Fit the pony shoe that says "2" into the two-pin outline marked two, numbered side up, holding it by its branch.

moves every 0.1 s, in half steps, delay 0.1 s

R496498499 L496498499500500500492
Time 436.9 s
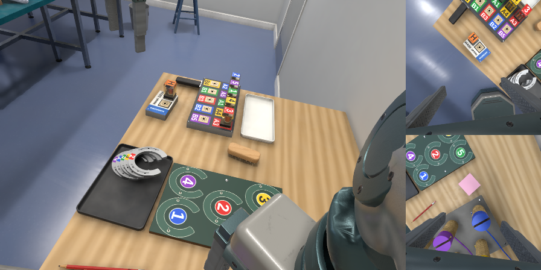C544 R524581258500600500564500424128e478490189 L459578412500600500565500424128e375523411

L500498487501504498500
R498498499 L505500468502512494487
L515502442501522490500
L522508419501530488485
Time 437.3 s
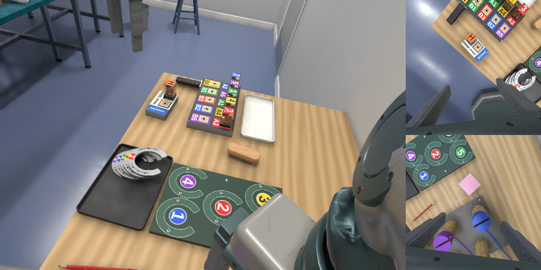C544 R524581258500600500565500424128e478490189 L460579410501600501562500422106e374523411

R496496501 L526514399502536486500
L529524388503542484484e512516495
L531532382501544482500e516520494
L531538382502546480485
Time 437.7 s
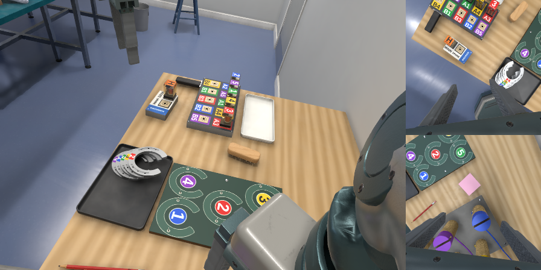C544 R524581258500600500564500424128e478490189 L465581394509600501545497411075e375525411

L530546384502544480500
L530550386502544480485
L529558388501546482500
R498498499 L528564390501546482497
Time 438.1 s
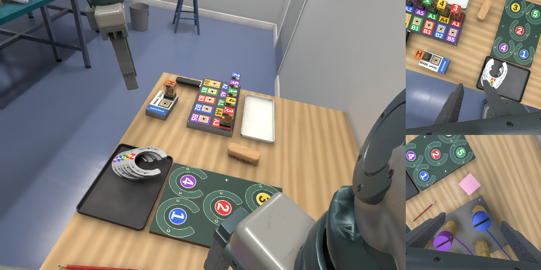C544 R524581258500600500564500424128e478490189 L470589376520598499521495402045e378529410

L527570393501546482500e529552486
L526576399501544482500
L524582403502544480500
L522588411502546480500
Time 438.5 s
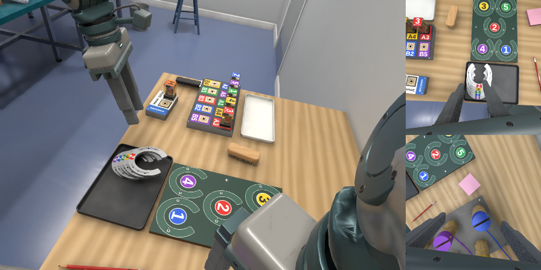C544 R525581258500600500564500424128e479490189 L475600359528596494496495400042e383537408

L519590422501544482500
L514586437503540484500
L509574457502532486500
L504558474501522488500e501544496
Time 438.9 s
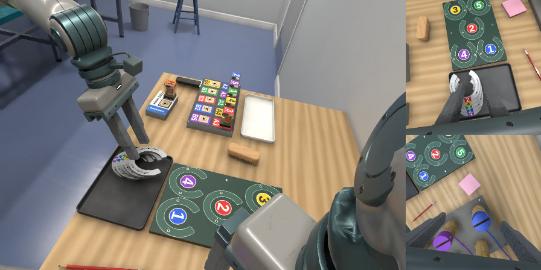C544 R524581258500600500564500424128e479490189 L478613347535593489474498403042e386548406

L500538487500514492500
L497520495
hold
hold
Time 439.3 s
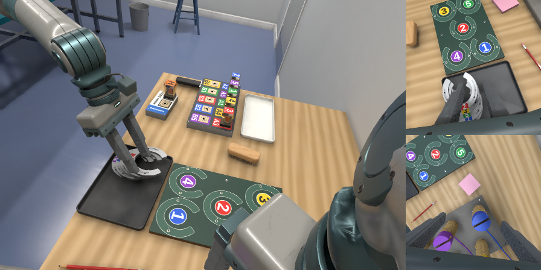C544 R524581258500600500564500424128e479490189 L479621344538591486465500407042e386553406

hold
hold
hold
L496496501
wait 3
L498500501
L498512499
L500526500500502500500
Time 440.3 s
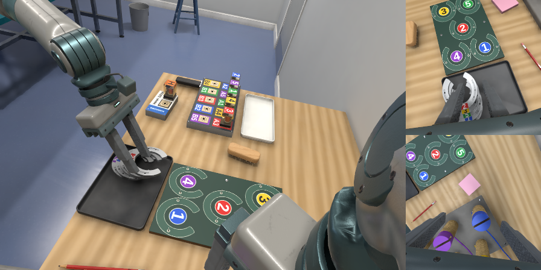C544 R524581258500600500564500424128e479490189 L479621344538591485464500407042e385553406

L500536500
L500536500
L498530499
L498522499
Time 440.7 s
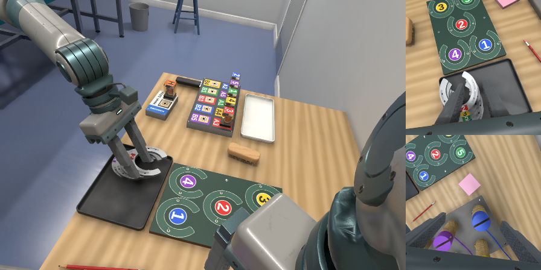C544 R525581258500600500564500424128e479490189 L479627344538591485463500407042e386556405

L498514499
hold
hold
L498498499500500500460
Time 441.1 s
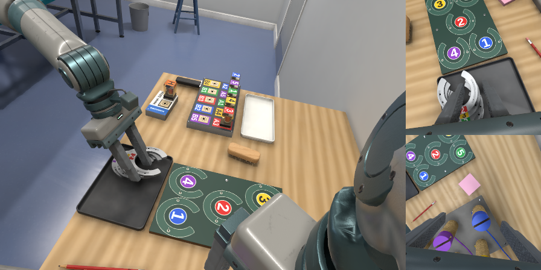C544 R524581258500600500564500424128e479490189 L479629344538591485463500407042e386559405

L496498499500500500460
L496498501500500500468
hold
L498496501
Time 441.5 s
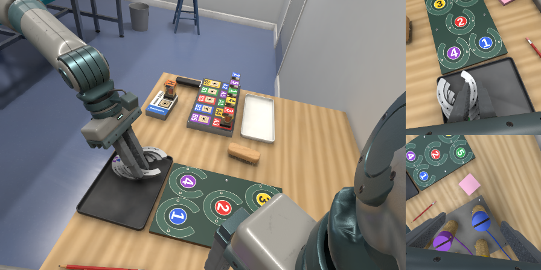C544 R524581258500600500564500424128e479490189 L479629344538591485463500407016e386559405

L498488499
L498480499
L498466499
L498460499
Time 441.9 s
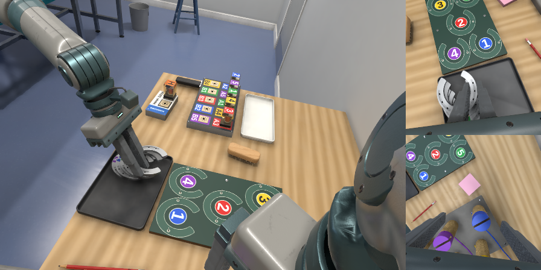C544 R524581258500600500564500424128e479490189 L479628344538591485463500407016e386558405

L498466501
L496478501
hold
hold
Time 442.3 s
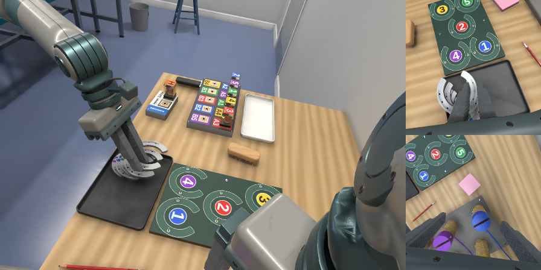C544 R524581258500600500564500424128e479490189 L479623344538591485463500407016e386555405

hold
hold
L517494491
L540492478e539496468
L570490462e565494444
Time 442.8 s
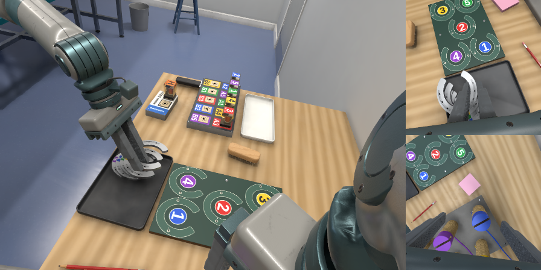C544 R524581258500600500564500424128e479490189 L480623344538591485463500407016e386555405

L591492452e578494427
L606494444e587498411
L616496440
L621498438
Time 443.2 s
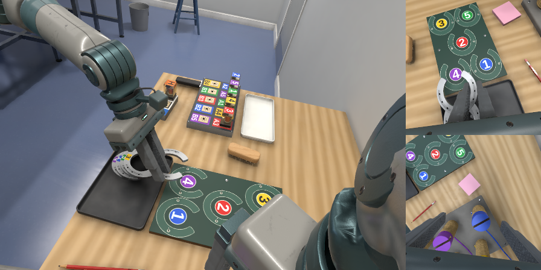C544 R525581258500600500564500424128e478490189 L492622337537592485463499407016e397554395

L621502436
L621510436
L619520437
L604528445
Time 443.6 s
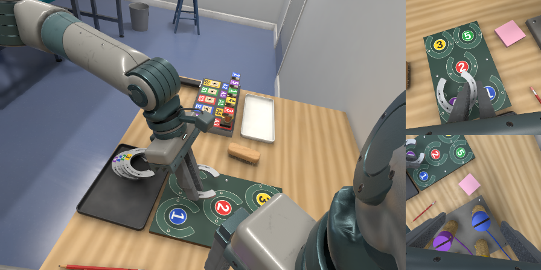C544 R524581258500600500564500424128e478490189 L515623326536592484463499407016e411556376

L580534457
L550534473
L527528487
L510518495
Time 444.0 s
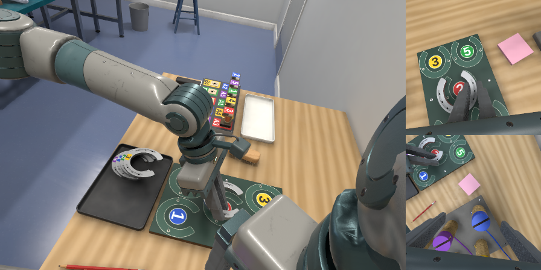C544 R525581258500600500564500424128e478490189 L528629319537592485463499407016e420559355

hold
L498502499501500498500
L496498499
hold
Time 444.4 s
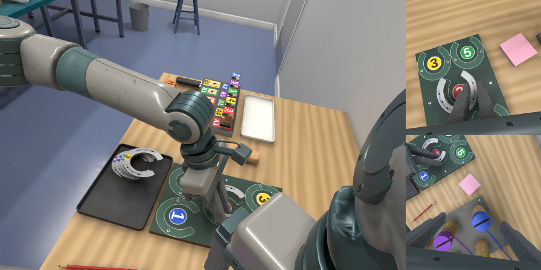C544 R524581258500600500564500424128e478490189 L529631319538591485463500407016e421561351

hold
L496496501
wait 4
L494496500
L492498500
L492500498
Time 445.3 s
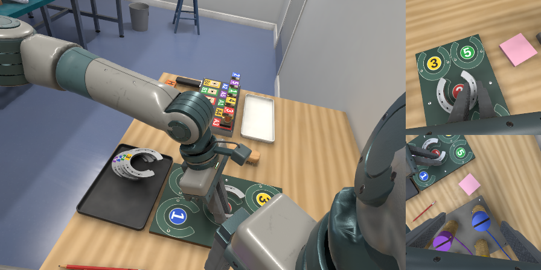C544 R524581258500600500564500424128e478490189 L529631319538591485463500407016e421561352

L494502498
L494506500
L496508501
L496510501
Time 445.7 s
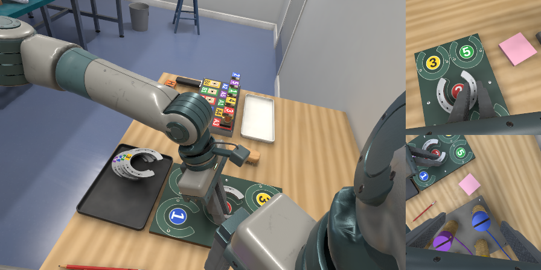C544 R524581258500600500564500424128e478490189 L528632318538591485463500407016e420562352

L496512501
L496512499
L496512499
L496510499
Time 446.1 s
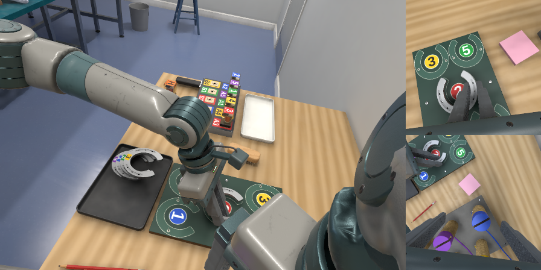C544 R524581258500600500564500424128e478490189 L528634318538591485463500407016e420563352

L496508501
L496504501
hold
hold
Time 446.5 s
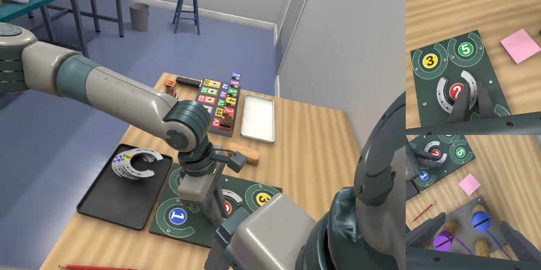C544 R524581258500600500564500424128e478490189 L528635318538591485463500407016e420564351

L496502501499500502518
hold
hold
hold
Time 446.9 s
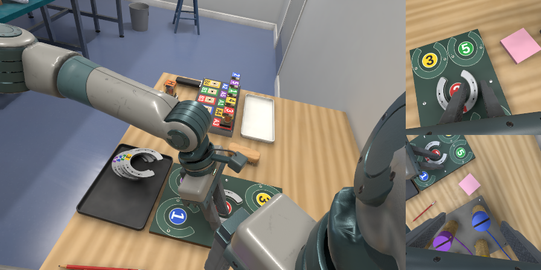C544 R524581258500600500564500424128e478490189 L528636319537592485463500407034e420564351

L496492499e502492494
L496482499e501486498
L496458501
L496430501
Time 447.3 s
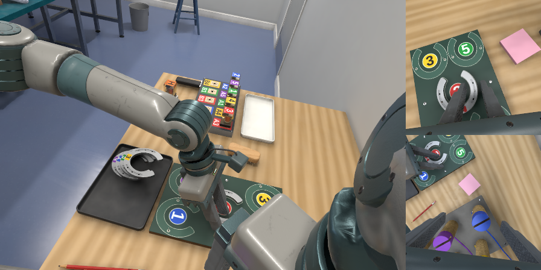C544 R525581258500600500564500424128e478490189 L528635318537592485463500407034e421563351

L496406501
L496390499
L496396501
L496410501
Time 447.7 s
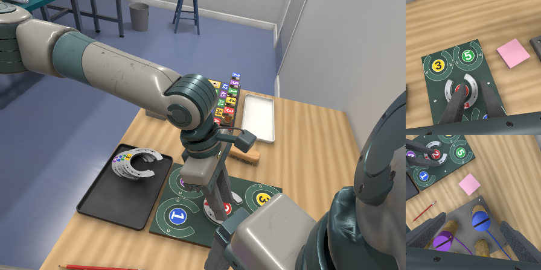C544 R524581258500600500564500424128e478490189 L528623319537592485463500407034e421556353

L498438501
L496464501
hold
hold
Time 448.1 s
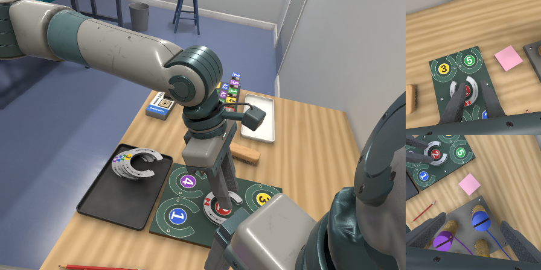C544 R524581258500600500564500424128e478490189 L528611319537592485463500407034e421550354

hold
hold
hold
hold
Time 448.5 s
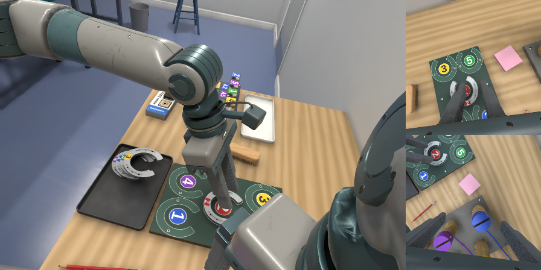C544 R524581258500600500564500424128e478490189 L528611319537592485463499407034e421550354

hold
hold
hold
hold
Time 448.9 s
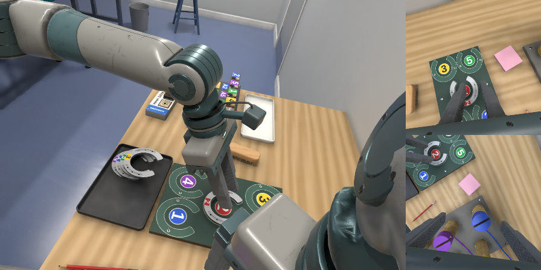C544 R524581258500600500564500424128e478490189 L528611319537592485463499407034e421550354

done
